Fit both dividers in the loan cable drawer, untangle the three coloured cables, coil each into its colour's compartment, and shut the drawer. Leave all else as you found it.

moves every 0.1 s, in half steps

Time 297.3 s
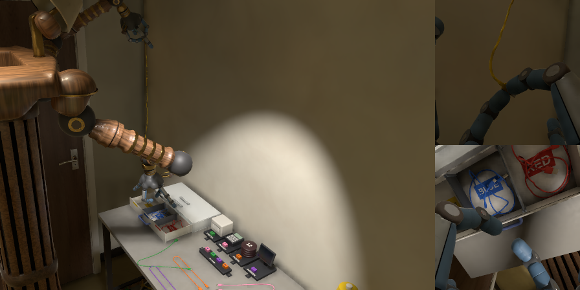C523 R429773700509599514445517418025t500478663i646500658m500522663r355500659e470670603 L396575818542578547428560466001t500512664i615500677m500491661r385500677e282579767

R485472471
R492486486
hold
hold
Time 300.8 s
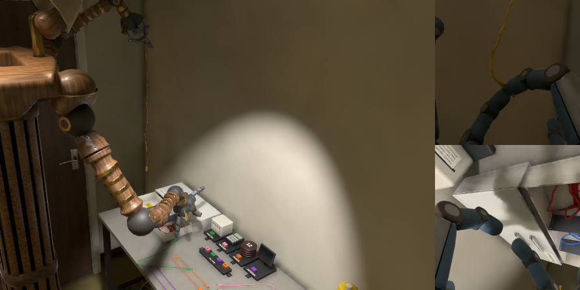C523 R482788693526575561414489550025t500478663i645500659m500522663r354500657e438709552 L396575818542578547428560465001t500512664i615500677m500491661r385500677e282579767

R496528498
R498518497
R499512496
R500506497
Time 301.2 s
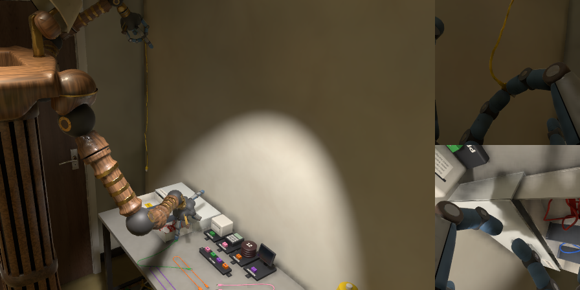C523 R481793693527574561414489550025t500478663i645500659m500522663r354500657e437710553 L396575818542578547428560466001t500512664i615500677m500491661r385500677e282579767

hold
hold
R508500488500506500500i502500498
R519502479499510498500
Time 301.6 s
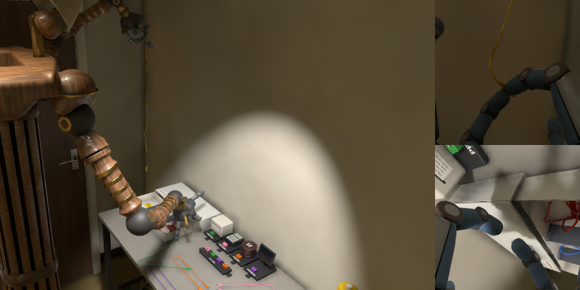C523 R482794693528575560415489552025t500478663i645500659m500522663r354500657e436711553 L396575818542578547428560465001t500512664i615500677m500491661r385500677e282579767

R524500476499512498500i503499497
R527500473497514500500
R530500471497514500500
R531500468499514498500
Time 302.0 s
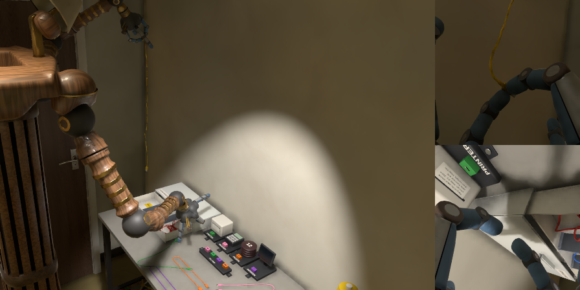C523 R489794687533576556421491560025t500478663i645500659m500522663r354500657e433712552 L396575818542578547428560465001t500512664i615500677m500491661r385500677e282579767

R530500464497516500500i502500498
R532500459497518500500
R532500459497520500500e473514501
R532500457496520498500e471514502
